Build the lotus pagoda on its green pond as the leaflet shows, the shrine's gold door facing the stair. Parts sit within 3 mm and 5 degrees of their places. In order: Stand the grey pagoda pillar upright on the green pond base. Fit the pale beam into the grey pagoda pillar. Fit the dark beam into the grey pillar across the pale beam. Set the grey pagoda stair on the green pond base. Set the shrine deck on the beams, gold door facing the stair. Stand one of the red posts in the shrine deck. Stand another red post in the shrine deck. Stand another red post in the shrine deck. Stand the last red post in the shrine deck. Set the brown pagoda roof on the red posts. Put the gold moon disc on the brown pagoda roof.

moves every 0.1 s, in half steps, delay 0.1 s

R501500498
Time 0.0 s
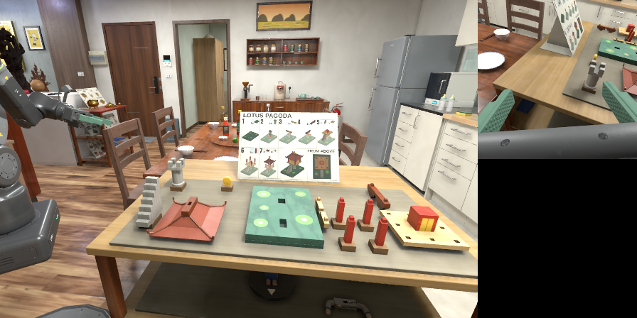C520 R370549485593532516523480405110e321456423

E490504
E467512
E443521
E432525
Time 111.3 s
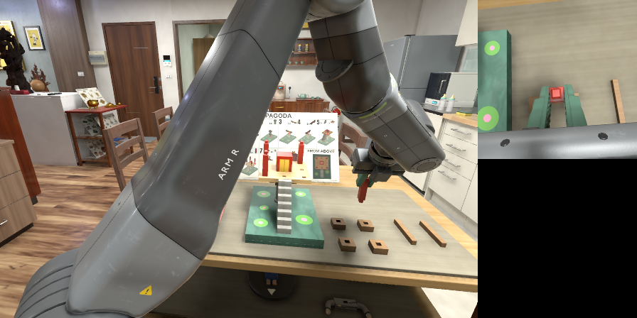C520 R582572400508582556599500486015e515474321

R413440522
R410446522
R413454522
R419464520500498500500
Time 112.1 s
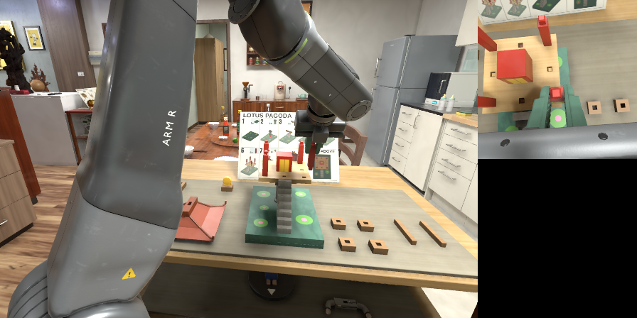C520 R550553408508582556599500487015e489461316

R493520501
R496516498
hold
hold
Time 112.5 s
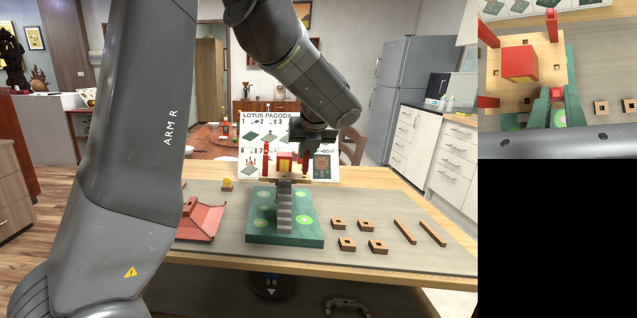C520 R546558409508582556599500487015e490462318

hold
R498500501
R498504501
R498508501
R498508501
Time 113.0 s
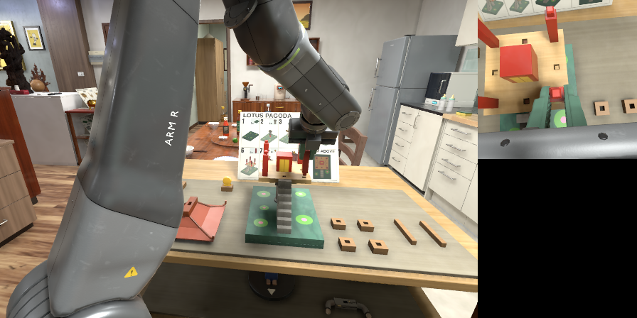C520 R546558409508582556599500487015e490462318

R497508500
R498508497
R499508498
R499508498
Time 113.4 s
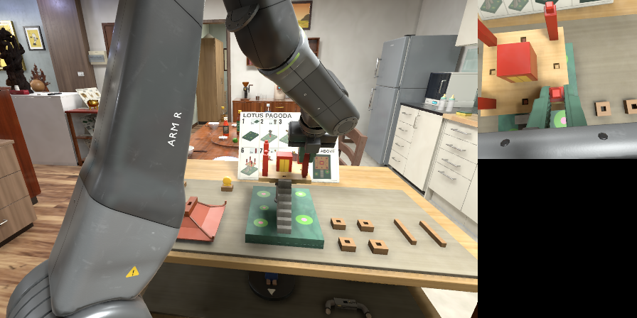C520 R546561410508582556599500487015e491463319

R497506500
hold
hold
hold
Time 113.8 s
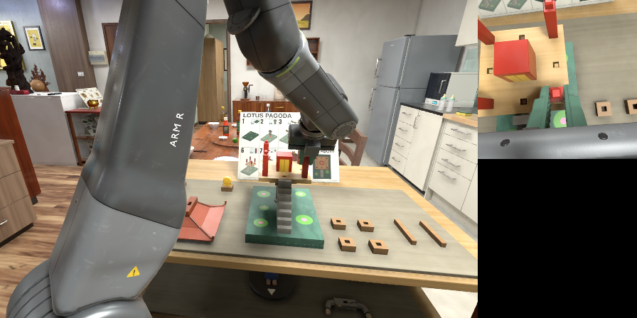C520 R546562410508582556599500487015e492463320

R499498498500500500515
hold
hold
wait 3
R495492494
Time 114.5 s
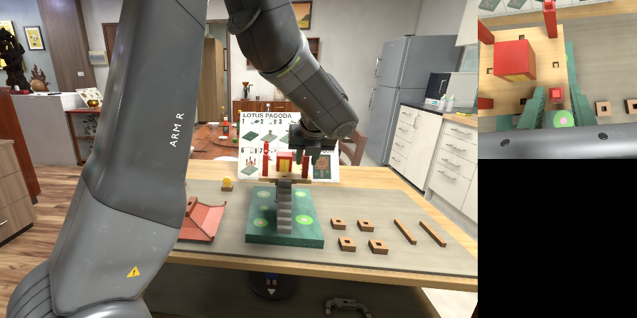C520 R546562410508582556599500487030e492463320

R495478484
R493466475
R489464470502498499500
R476472463500492500540
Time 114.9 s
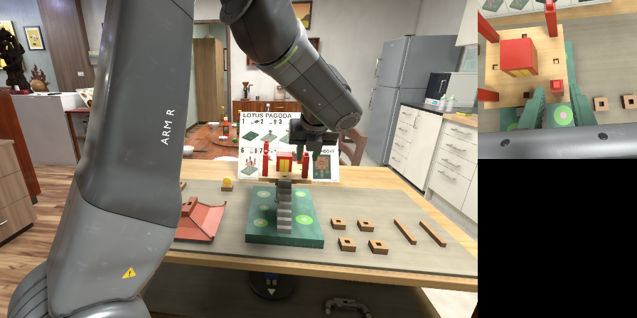C520 R546557406508582556599500487030e489461316

R458484457500482500540
R442496459499472498540
R432506465499468498540
R431512473498466501540
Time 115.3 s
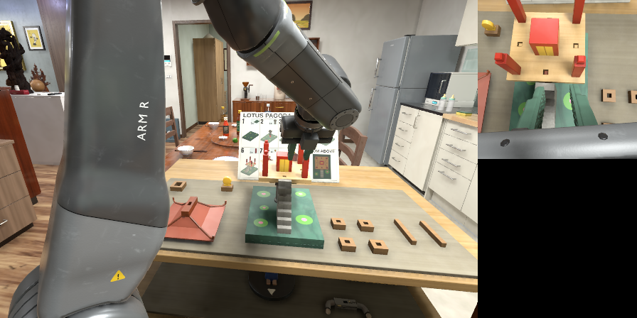C520 R536554397499582557600499503040e482458310

R434514481498464501540
R438516485499464498538
R439516490499464498500
R441516493498464501500
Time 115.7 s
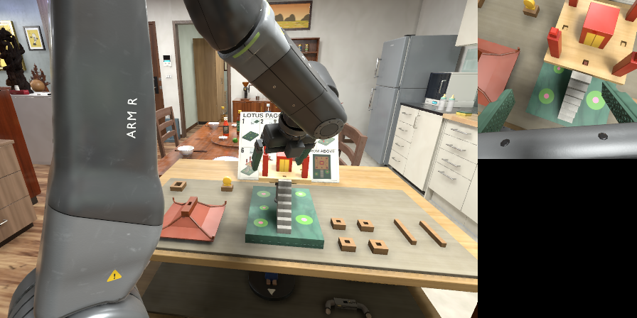C520 R523558393486583555596498526109e479457307

R442518495498464501500
R445518495500464500500
R445516498500464500500
R446516499498464501500
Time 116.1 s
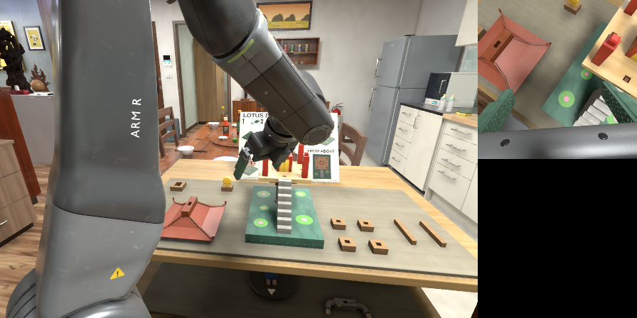C520 R511561392472583548585498552108e479457309

R447518501497464500500
R447518504499466498500
R447518506500466500500
R447520506500464500500
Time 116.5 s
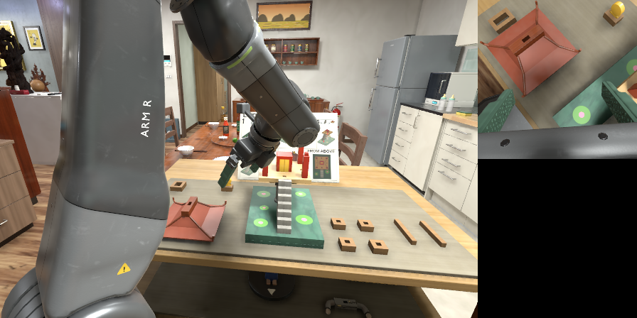C520 R497566392460584537566499575108e480458313

R448522508500464500500
R446522512500464500500
R444524513500464500500
R444526516498466501500
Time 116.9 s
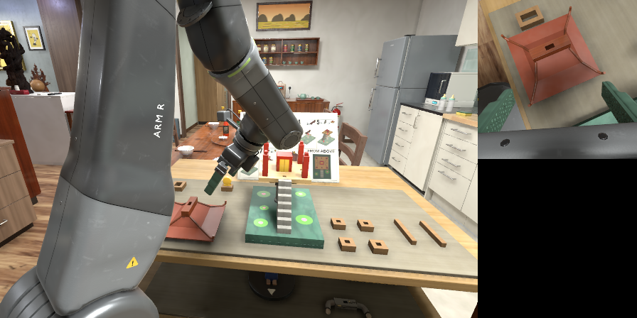C520 R485571395451584524542499591108e482460320

R445526520497468500500
R450530524499470498500
R455532523500476500500
R465530517501484502500
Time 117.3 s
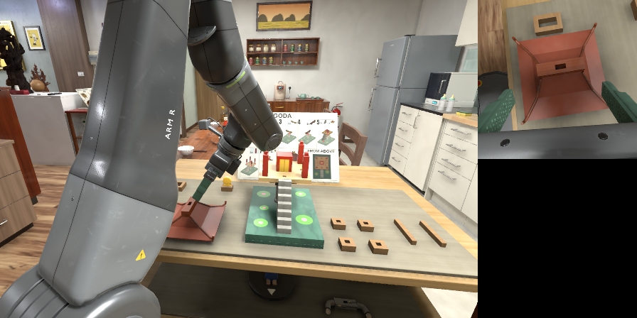C520 R474578400448585510519500598108e483464330

R475526510501492502500
R484520505500496500500
R488514501
R492508499
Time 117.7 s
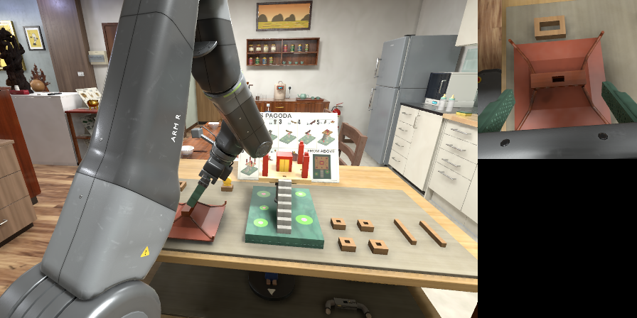C520 R469584402447584507512500599108e483467338

hold
hold
hold
R493512501
R486526501
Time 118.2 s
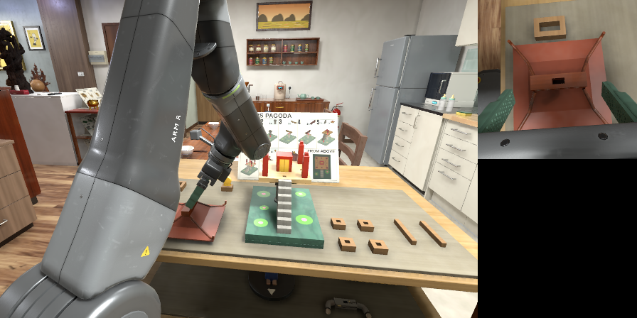C520 R468584402447584507513500599108e483467338

R481532502
R482532504
R484526502
R487518500
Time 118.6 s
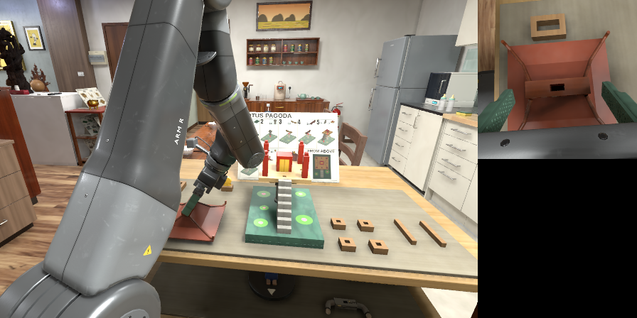C520 R465591403447584507513500599108e484470344

R492510499
R494506499
hold
hold
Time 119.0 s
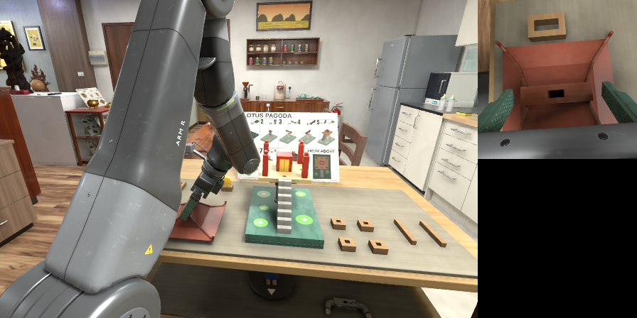C520 R463594403447584507513500599108e483471346

R499498498500502500460
R499498498500502500460
R498498497500500500460
hold
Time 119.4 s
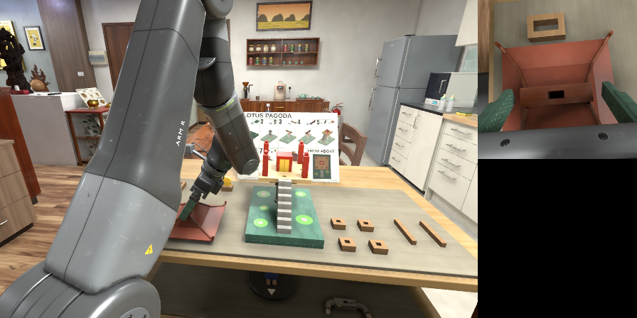C520 R463594403447584507513500599108e483471346

R499498498500500500460
R500498500500500500490
R500498500502500499490
R500498497502500499490
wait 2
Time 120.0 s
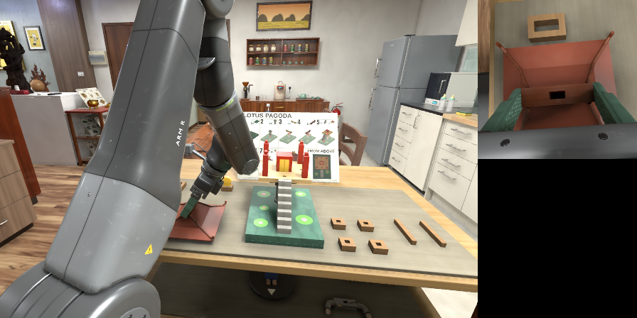C520 R463594403447584507513500599084e483471346

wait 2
R499480498500500500500
R500460500500504500500
R500438500500514500500
R504422502500524500500
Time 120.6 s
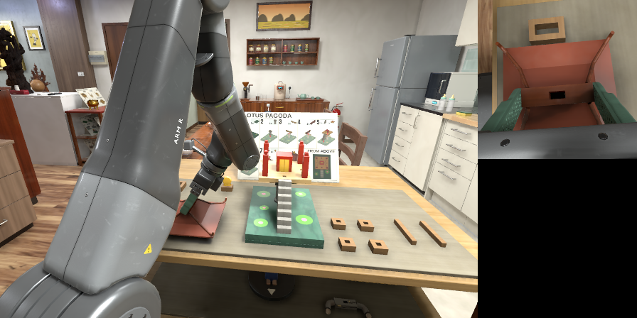C520 R463590403447584508515500599084e482469343

R507416502500530500500
R510420503500534500500
R511428504501536502500
R514434504501536502500
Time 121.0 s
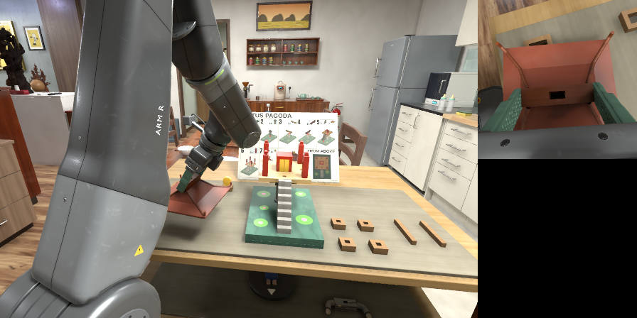C520 R464575404450585517533501594084e476462328

R519438505500534500500
R524440504502534499500
R527444505502536499500
R528446503500536500500
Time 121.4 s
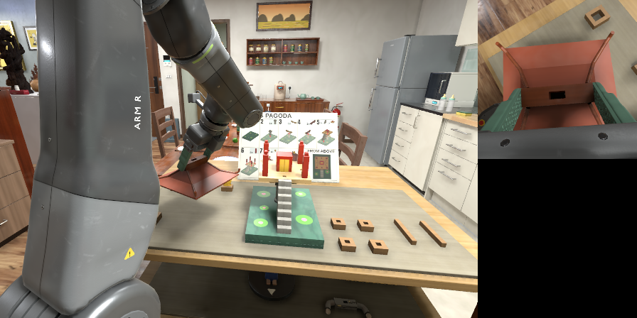C520 R469560405457584532560500580084e471457316

R531450504500534500500
R534452504500536500500
R537454504500536500500
R539456505500534500500
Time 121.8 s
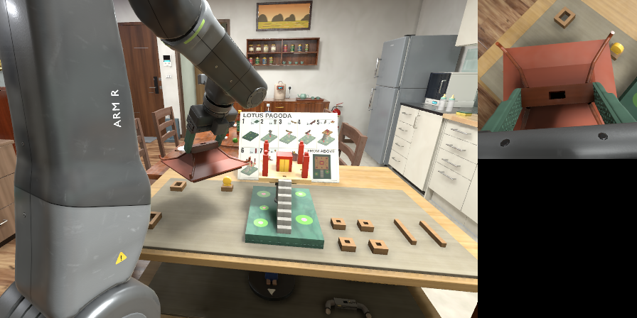C520 R476549407468585542580501560084e467455306

R544458504501534502500
R547458504503536500500
R549460504502536499500
R554462504500536500500
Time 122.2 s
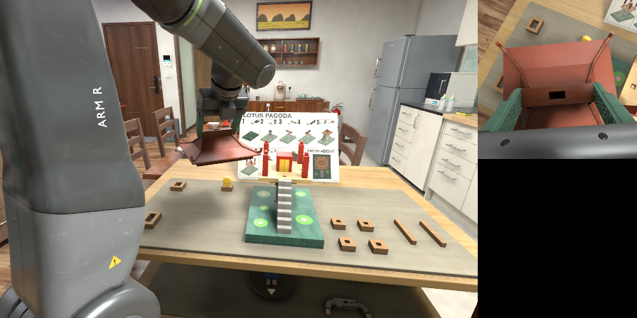C520 R484541408478584549592501539084e464455301

R559464504500536500500
R564466503500534500500
R567468504500532500500
R567474504500530500500
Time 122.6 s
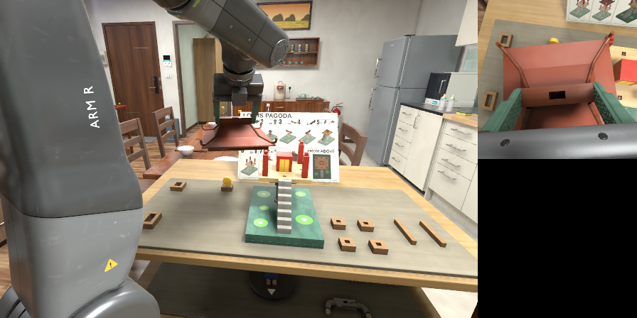C520 R497533409493584553599501512084e464455299

R562486502502526499500
R555496502502520499500
R534506501500512500500
R516514500
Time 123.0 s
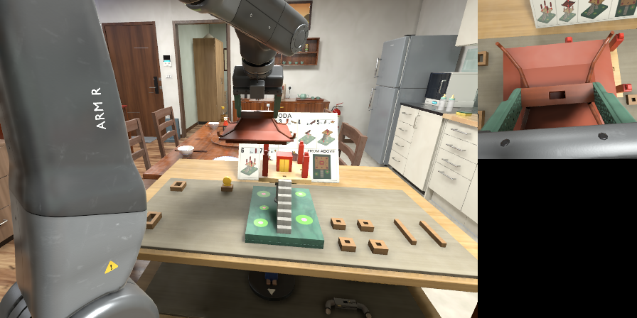C520 R513529410505584554599501489084e466455302

R504510499
R500502497
hold
hold
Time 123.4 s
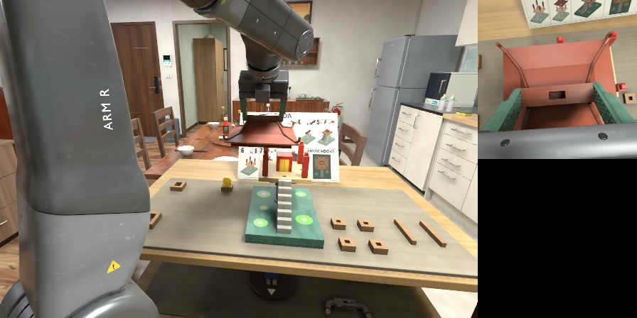C520 R515531410506584553599501487084e468455303

R512494509
R527492522
R543492532
R552492540500500497500
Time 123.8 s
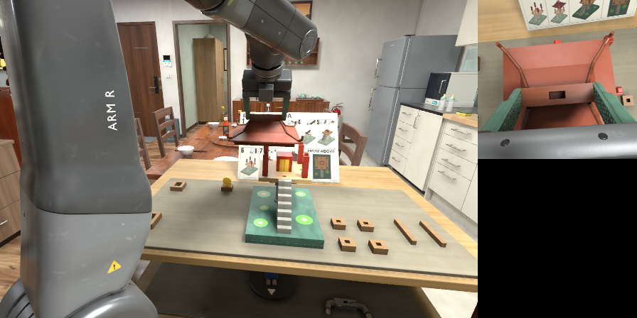C520 R518531413506585553599501487084e470456306

R553496542
R550502537502500499500
R539512527
R525522519
